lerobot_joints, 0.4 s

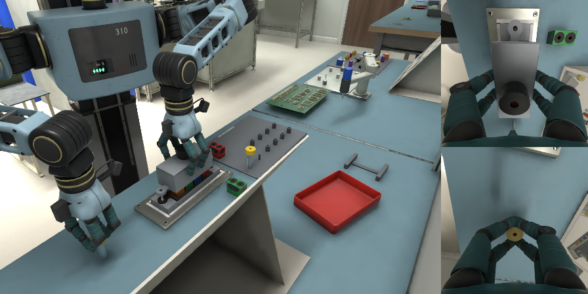R joints 88 45 -93 86 -91 85 -164, 533 -228 59, 0 0 -100, 90 43 0, 0, tips 19 -3 130, 19 4 130, -19 4 130, -19 -2 129. L joints 109 13 -112 88 -70 74 84, 469 8 97, 0 0 -100, 96 27 0, 52, tips 18 34 130, 19 -34 131, -19 -34 131, -19 34 131. Torso joints 680. Base. Camera 997 -270 508, -68 50 -53, 60 80 -2
{"right_j1.pos": 87.9, "right_j2.pos": 44.6, "right_j3.pos": -93.4, "right_j4.pos": 86.4, "right_j5.pos": -91.3, "right_j6.pos": 84.8, "right_j7.pos": -163.8, "right_grip.pos": 0, "right_thumb_x.pos": 19.0, "right_thumb_y.pos": -2.5, "right_thumb_z.pos": 130.2, "right_index_x.pos": 18.6, "right_index_y.pos": 3.6, "right_index_z.pos": 130.4, "right_middle_x.pos": -18.6, "right_middle_y.pos": 4.4, "right_middle_z.pos": 130.0, "right_ring_x.pos": -18.6, "right_ring_y.pos": -2.2, "right_ring_z.pos": 129.5, "left_j1.pos": 108.8, "left_j2.pos": 13.1, "left_j3.pos": -112.4, "left_j4.pos": 87.8, "left_j5.pos": -70.3, "left_j6.pos": 73.6, "left_j7.pos": 83.7, "left_grip.pos": 46, "left_thumb_x.pos": 18.4, "left_thumb_y.pos": 34.0, "left_thumb_z.pos": 130.5, "left_index_x.pos": 18.6, "left_index_y.pos": -33.8, "left_index_z.pos": 130.8, "left_middle_x.pos": -18.6, "left_middle_y.pos": -33.9, "left_middle_z.pos": 130.9, "left_ring_x.pos": -18.6, "left_ring_y.pos": 33.9, "left_ring_z.pos": 130.8, "t1.pos": 679.6, "forward.pos": 0.0, "left.pos": 0.0, "turn_left.pos": 0.0}

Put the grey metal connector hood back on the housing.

{"right_j1.pos": 87.9, "right_j2.pos": 44.6, "right_j3.pos": -93.4, "right_j4.pos": 86.4, "right_j5.pos": -91.3, "right_j6.pos": 84.8, "right_j7.pos": -163.8, "right_grip.pos": 0, "right_thumb_x.pos": 18.9, "right_thumb_y.pos": 1.9, "right_thumb_z.pos": 128.0, "right_index_x.pos": 18.6, "right_index_y.pos": -5.2, "right_index_z.pos": 125.8, "right_middle_x.pos": -18.6, "right_middle_y.pos": -2.1, "right_middle_z.pos": 127.0, "right_ring_x.pos": -18.6, "right_ring_y.pos": 3.8, "right_ring_z.pos": 126.8, "left_j1.pos": 108.2, "left_j2.pos": 13.1, "left_j3.pos": -112.7, "left_j4.pos": 87.9, "left_j5.pos": -70.8, "left_j6.pos": 73.0, "left_j7.pos": 83.8, "left_grip.pos": 33, "left_thumb_x.pos": 18.4, "left_thumb_y.pos": 17.4, "left_thumb_z.pos": 127.4, "left_index_x.pos": 18.6, "left_index_y.pos": -8.1, "left_index_z.pos": 124.2, "left_middle_x.pos": -18.6, "left_middle_y.pos": -8.2, "left_middle_z.pos": 124.3, "left_ring_x.pos": -18.6, "left_ring_y.pos": 8.4, "left_ring_z.pos": 124.8, "t1.pos": 679.7, "forward.pos": 0.2, "left.pos": -0.1, "turn_left.pos": 0.0}
